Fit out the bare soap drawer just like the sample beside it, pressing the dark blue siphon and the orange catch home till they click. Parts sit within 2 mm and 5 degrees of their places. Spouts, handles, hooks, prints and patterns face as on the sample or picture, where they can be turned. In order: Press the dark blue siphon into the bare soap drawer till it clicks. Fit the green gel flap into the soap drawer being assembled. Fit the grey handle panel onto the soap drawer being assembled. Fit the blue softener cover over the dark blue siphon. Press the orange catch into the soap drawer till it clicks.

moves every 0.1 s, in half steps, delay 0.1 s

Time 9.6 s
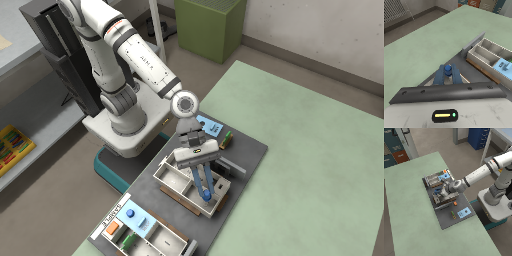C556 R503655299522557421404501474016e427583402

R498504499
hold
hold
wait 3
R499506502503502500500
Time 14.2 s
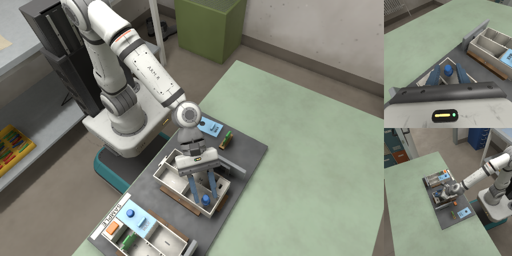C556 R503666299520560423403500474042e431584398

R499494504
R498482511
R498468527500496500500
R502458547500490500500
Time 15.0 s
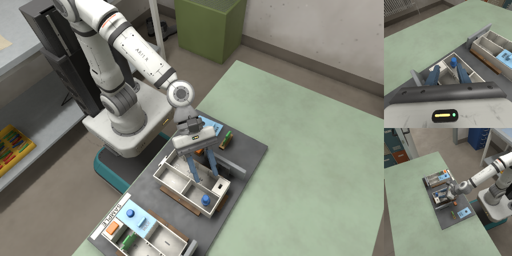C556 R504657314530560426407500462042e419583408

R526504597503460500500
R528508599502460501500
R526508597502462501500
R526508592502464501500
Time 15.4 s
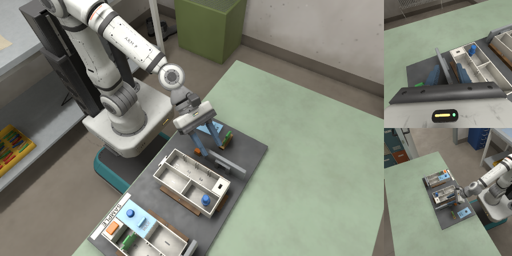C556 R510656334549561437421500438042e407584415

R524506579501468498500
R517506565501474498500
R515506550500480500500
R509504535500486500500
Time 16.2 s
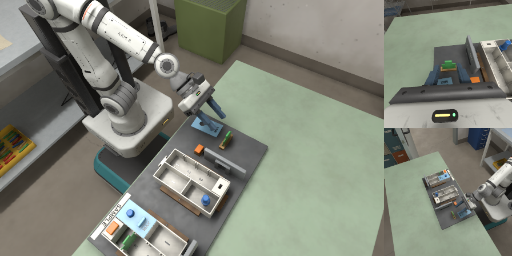C556 R515658356565561454442500419042e399586416

hold
hold
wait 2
R507506495502498501493
R514512491503498505500
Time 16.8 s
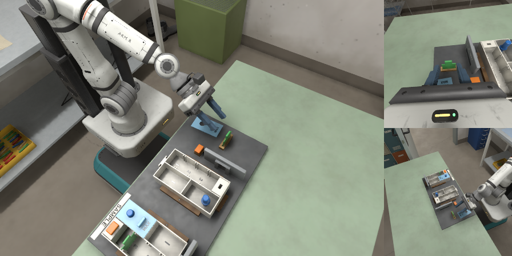C556 R516658356565561454442500419042e399586416

R520522483505500507500
R526528480505500507500
R526528480505500504500
R523524483503500503500
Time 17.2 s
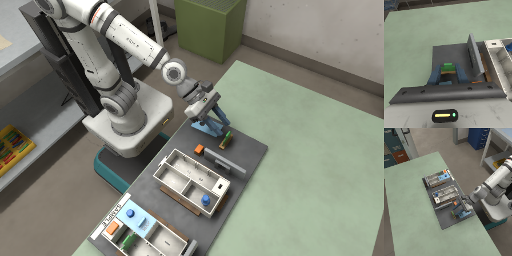C556 R520663352562565456442500418035e406584413

R515516489502498501500
R512512492502498501500
hold
R501502498
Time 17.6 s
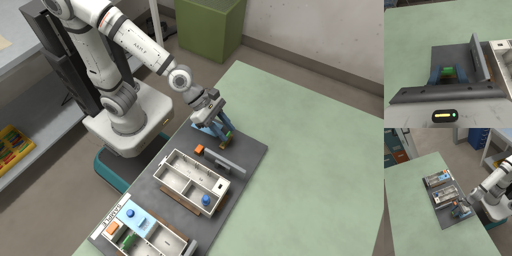C556 R523666350562566458443501418035e413583411

hold
hold
R500500500500500500465
hold
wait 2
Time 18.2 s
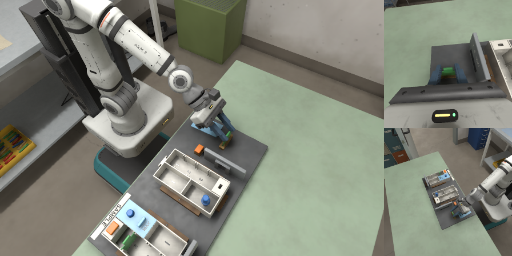C556 R523666350562566458443501418028e413583410

hold
hold
R500498500
R500488500
R498474499
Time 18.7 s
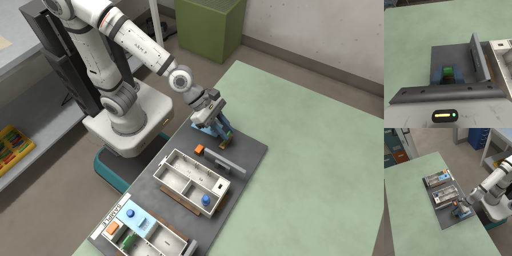C556 R523666350562566458443501418023e413583410

R498458499496504499500
R495444496490506496500
R483438486484508491500
R470442471481508486500
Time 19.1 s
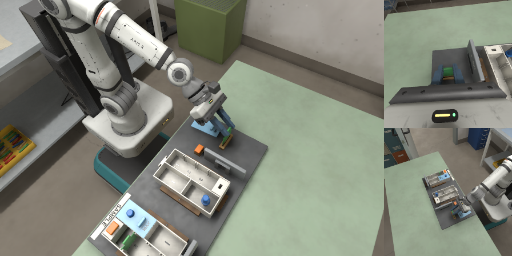C556 R523658350561564454441499419023e409584412

R464452456482506481500
R465462446485502481500
R472480457491498486500
R481492473498496493500
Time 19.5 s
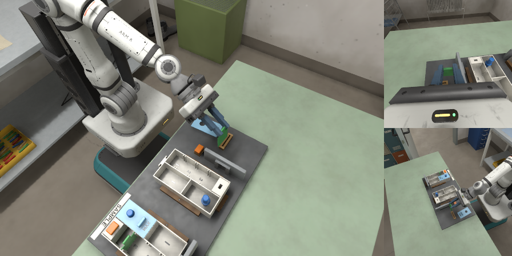C556 R516648342566551445438496422023e402585417

R489494482498498496500
R492494482498498496500
R490498484500496497500
R489504485503496497500
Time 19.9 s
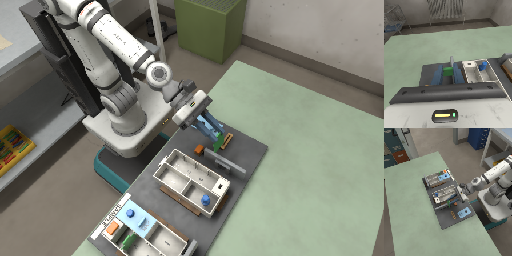C556 R513647337569547445439497421023e403585420

R488502487
R487498481503496500500
R484498467507494501500
R479502455510492504500
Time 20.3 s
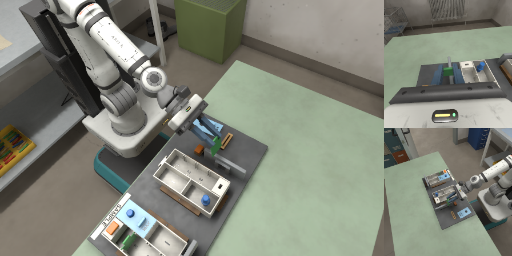C556 R511647334572546447441499419023e404585421

R475506446511494509500
R476508439511498515500
R479514442510502516500
R484522451507504517500
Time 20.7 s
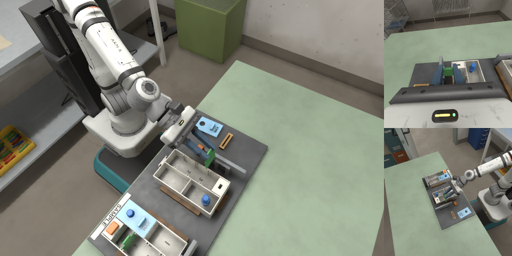C556 R506648323571554454445502417023e411584419

R489524470504504511500
R495522485
R498514496500502503500
R500506500
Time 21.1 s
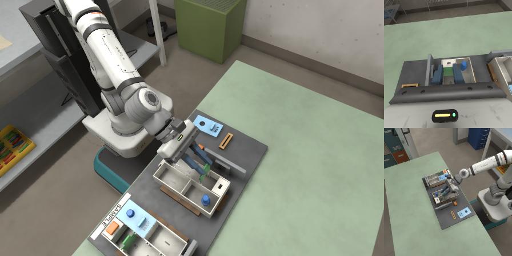C556 R504652316565561455443501418023e416583413

hold
hold
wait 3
R500506500
R499514502500498500500
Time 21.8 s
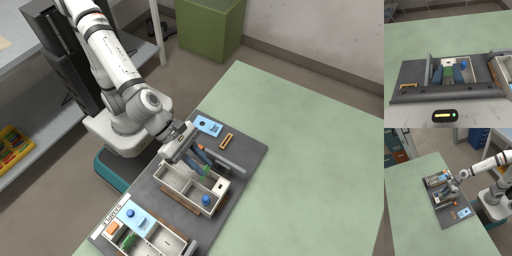C556 R504653316565561455442500418023e416583413

R499516502
R500514500
R500508500
R500504500
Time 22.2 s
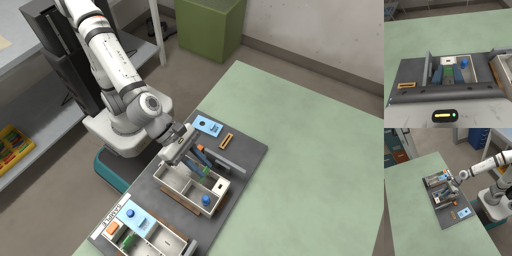C556 R504656316565561455443500418023e417583412

hold
hold
R500510500
R500522500
R500534500
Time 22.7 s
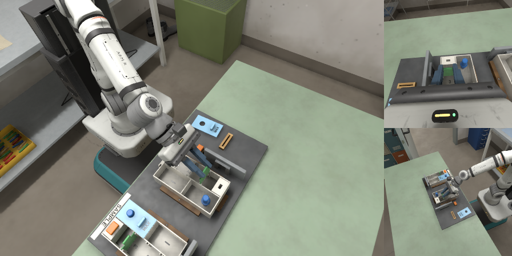C556 R504657316565561455443500418023e417583412

R500538500
R500532500
R500522500
hold
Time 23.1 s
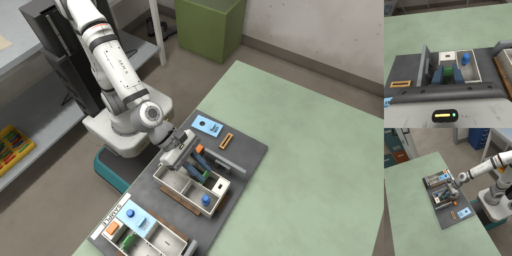C556 R504664316565561455443500418023e419583409

hold
R500502500502500501500
hold
hold
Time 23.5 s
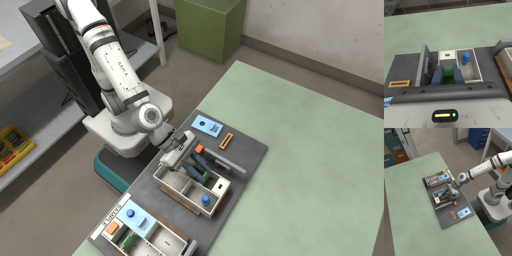C556 R504665316565561455443501418023e420583408

R500502500500500500515
hold
hold
hold
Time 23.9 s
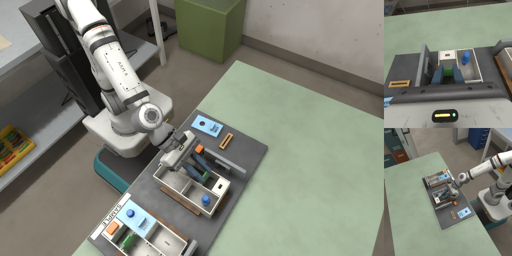C556 R504665316565561455443500418023e420583408

R500500500
hold
R499498502
R496488507502500501500
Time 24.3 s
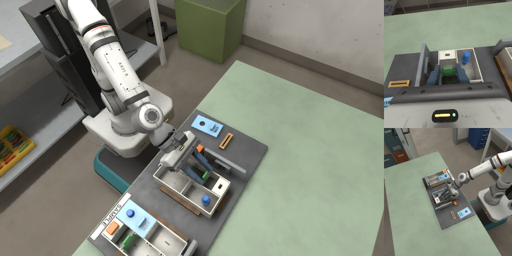C556 R504665316565561455443500418038e420583408

R495476514
R508470536500500500500
R525472556498500499500
R534478562
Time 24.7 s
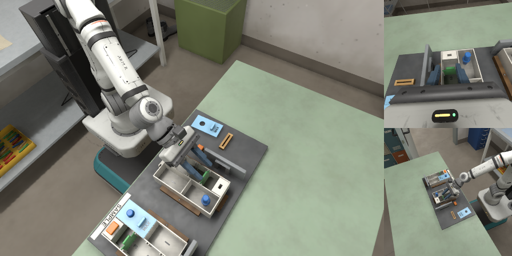C556 R504662319565562456443501418038e417583412

R532484555498498496500
R525490541
R518494529
hold
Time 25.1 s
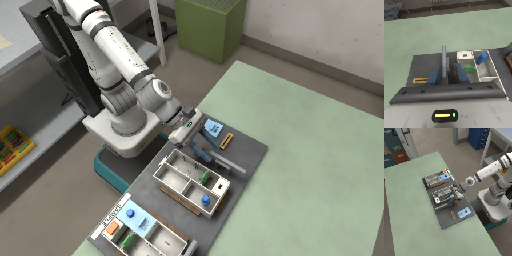C556 R510658331566560455443501418038e411584416

hold
R500500500
hold
hold
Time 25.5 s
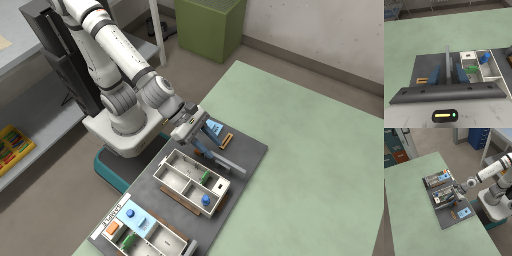C556 R511658332566560455444501417038e411584416

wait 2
R510508495500500500486
R519518487
R528526480500500503500
R531528479502502504500
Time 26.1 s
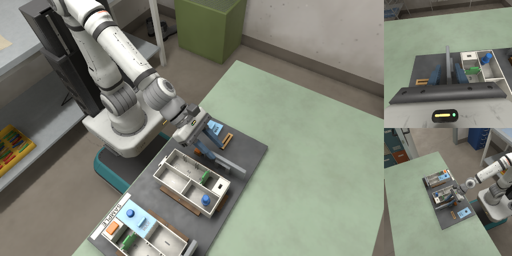C556 R513660331566560455444501417030e413583414

R529524482
R519516487500502503500
R508506494
hold
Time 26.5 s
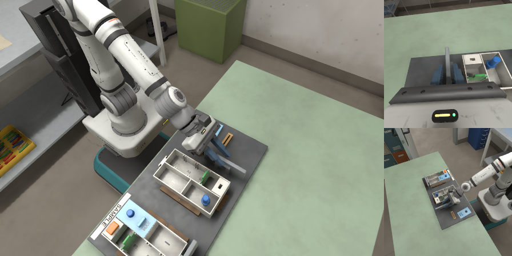C556 R518665327564562455443500418024e420583407

R500500500
hold
hold
R500498500500500500476
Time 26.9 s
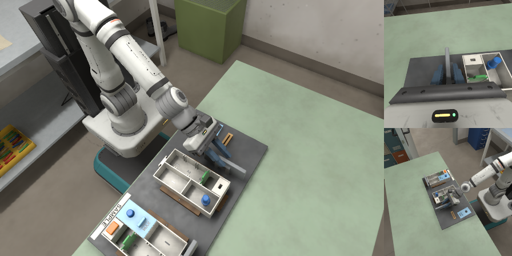C556 R519665327564562455442500418024e420583407

hold
hold
hold
hold
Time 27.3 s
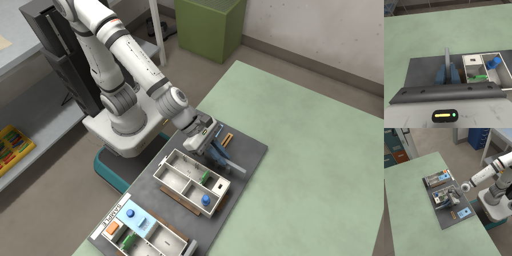C556 R519665327564562455442500418011e420583407

hold
R500498500
R498486499500498497500
R497470500
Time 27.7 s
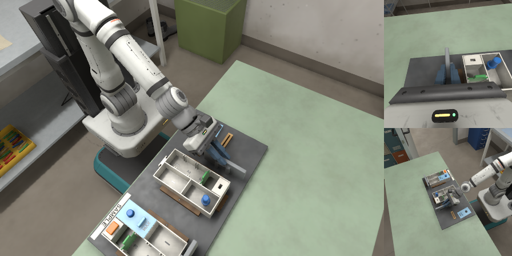C556 R519665327564562455443500418011e420583407

R490450502500490497500
R482438503500482500500
R475442502500474503500
R468460504500468506500
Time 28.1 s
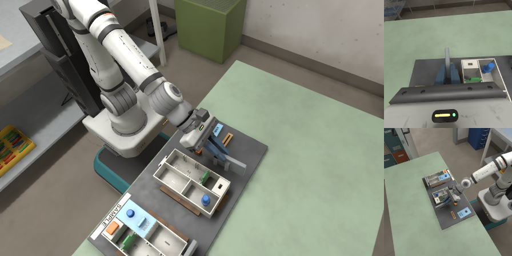C556 R517656327568561460448501414011e416583411

R466478505500462503500
R464486505502460501500
R464494505500460500500
R462500504500462500500
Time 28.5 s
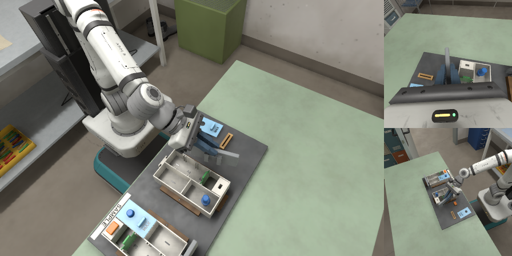C556 R510650328574563478472500404011e416583413

R461502505500462497500
R458502506501460498500
R458504506501460498500
R459504504500462500500
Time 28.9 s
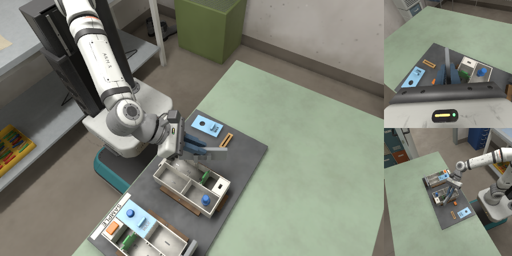C556 R501650330578562500500500400011e419583410

R459504507500462500500
R458502506500460500500
R456504504500460500500
R456504504500462500500
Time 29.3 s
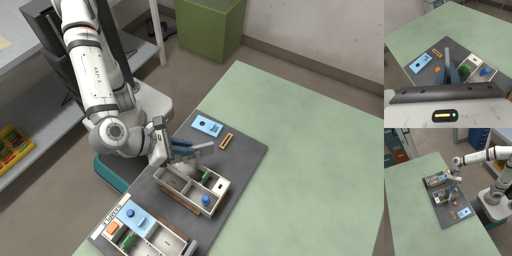C556 R493651331575562521528499404011e422583402

R458502506500462500500
R456502504500460500500
R456504504500460500500
R456504504500462500500
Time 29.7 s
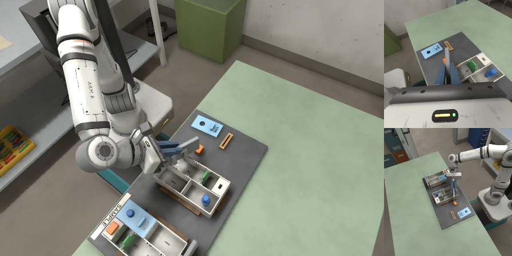C556 R484651332567562541553499415011e424584393

R456502504500464500500
R460502503500466500500
R466502502500470500500
R473502503500476500500
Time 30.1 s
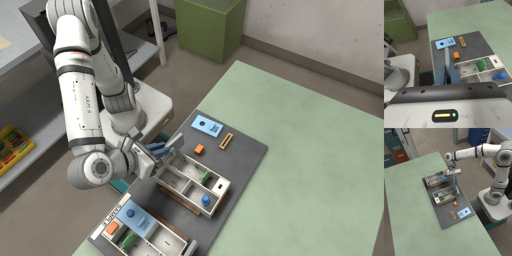C556 R475652333554562557573499432011e425586385

R480500501500484500500
R487500499500490500500
hold
hold
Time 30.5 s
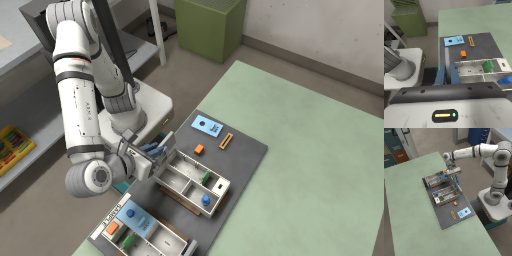C556 R470652333546562563582499442011e426586382

hold
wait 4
R499504502
R499510502500500503500
R497512500
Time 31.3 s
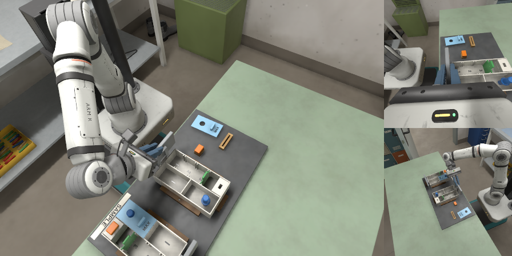C556 R470653333545562564582499443011e426586382

R500512500
R500512500
R500514500
hold
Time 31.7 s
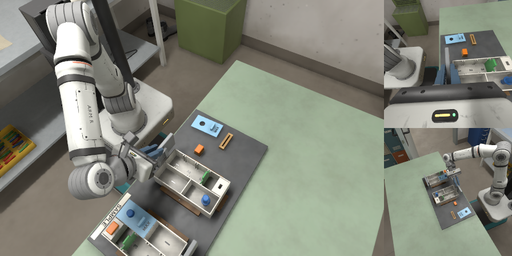C556 R470655333545563564582500443011e426587381

hold
hold
R499518502
R499532502
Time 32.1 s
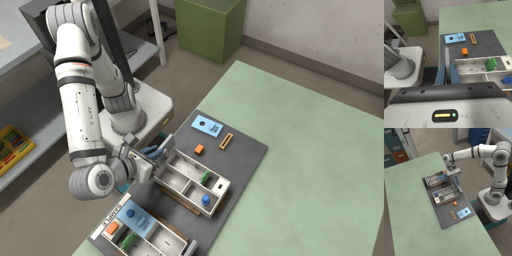C556 R470656333545563564582499443011e426587381

R500544500
R500546500
R500542503
R500530503
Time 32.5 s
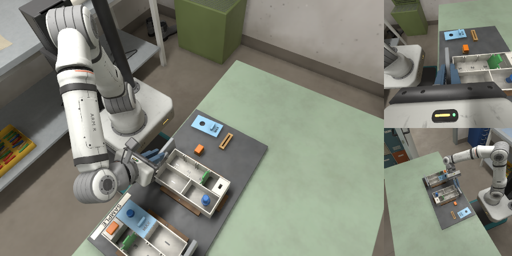C556 R470663333545562564582499443011e426588378

R499512502
R500504500
R500502500
hold
